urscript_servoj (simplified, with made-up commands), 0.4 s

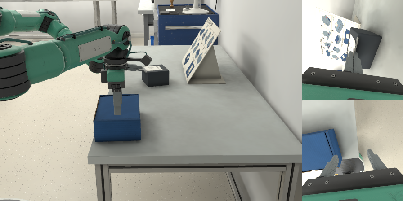R joints 94 41 -91 100 92 -90 58, 600 -194 943, 1 0 -100, 0 -100 0, 76. L joints 71 70 -102 106 -22 -52 25, 679 468 863, 96 22 -20, -19 -5 -98, 0. Torso joints 569. Base. Camera 648 -1178 1349, 5 93 -37, 100 -6 -1
right: servoj([1.6333, 0.7205, -1.5927, 1.7377, 1.6124, -1.5778, 1.0163])
right: rq_move(78)
left: servoj([1.2433, 1.2284, -1.7826, 1.8519, -0.3869, -0.9045, 0.4386])
left: rq_move(254)
set_torso([0.569])
set_base([0.000, 0.000, 0.0000])

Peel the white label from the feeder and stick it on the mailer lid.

right: servoj([1.6341, 0.7219, -1.5924, 1.7413, 1.6121, -1.5777, 1.0184])
left: servoj([1.3443, 1.2433, -1.7634, 1.8488, -0.2366, -0.8366, 0.3145])
left: rq_move(255)
